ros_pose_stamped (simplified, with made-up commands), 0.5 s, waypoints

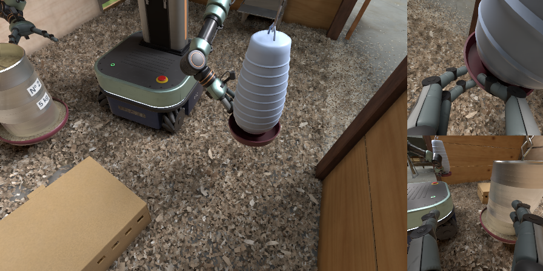R 245 -391 326, 41 89 -19, 91 -41 6, 126, tips 0 -75 146, 12 74 147, -12 74 147. L 195 457 256, -2 78 -62, 96 20 22, 8, tips 0 12 141, 12 -21 146, -12 -4 143. Camera 817 533 825, -62 -20 -76, -37 93 6
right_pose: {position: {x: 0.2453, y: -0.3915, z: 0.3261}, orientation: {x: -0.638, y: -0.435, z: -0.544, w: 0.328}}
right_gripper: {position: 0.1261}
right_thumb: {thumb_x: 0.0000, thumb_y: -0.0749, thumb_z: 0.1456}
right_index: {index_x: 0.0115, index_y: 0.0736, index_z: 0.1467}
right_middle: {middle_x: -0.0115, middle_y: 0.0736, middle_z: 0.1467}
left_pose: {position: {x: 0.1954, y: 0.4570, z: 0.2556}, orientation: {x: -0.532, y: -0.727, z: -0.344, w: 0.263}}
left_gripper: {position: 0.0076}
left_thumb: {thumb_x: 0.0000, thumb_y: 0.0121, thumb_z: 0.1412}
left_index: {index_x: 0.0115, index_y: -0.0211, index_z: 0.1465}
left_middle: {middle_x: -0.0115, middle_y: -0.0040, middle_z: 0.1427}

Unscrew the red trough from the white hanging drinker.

right_pose: {position: {x: 0.2452, y: -0.3915, z: 0.3261}, orientation: {x: -0.638, y: -0.435, z: -0.544, w: 0.328}}
left_pose: {position: {x: 0.1746, y: 0.4801, z: 0.2602}, orientation: {x: -0.638, y: -0.601, z: -0.434, w: 0.207}}
left_gripper: {position: 0.0000}
left_thumb: {thumb_x: 0.0000, thumb_y: 0.0015, thumb_z: 0.1354}
left_index: {index_x: 0.0115, index_y: -0.0210, index_z: 0.1465}
left_middle: {middle_x: -0.0115, middle_y: 0.0071, middle_z: 0.1365}
